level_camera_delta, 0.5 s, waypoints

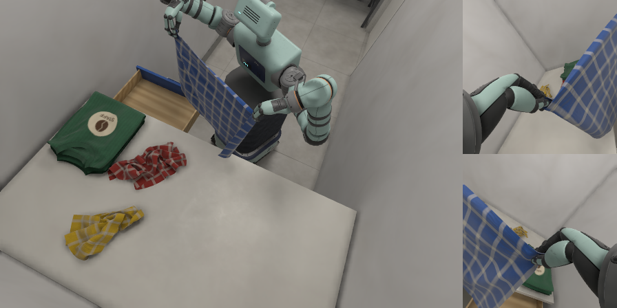R -142 660 807, 1 94 -33, -59 -26 -76, 0, tips 12 35 105, 18 39 105, 4 37 104. L 149 662 466, -31 94 11, 91 26 34, 0, tips 17 -39 104, 18 -46 106, 4 -36 103. Base. Camera 1898, 9 89 45, 99 -10 0

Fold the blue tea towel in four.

R500500500500500500500t507537477i495476484m501490493 L500500500t502467478i497526486m500506496 B500500500
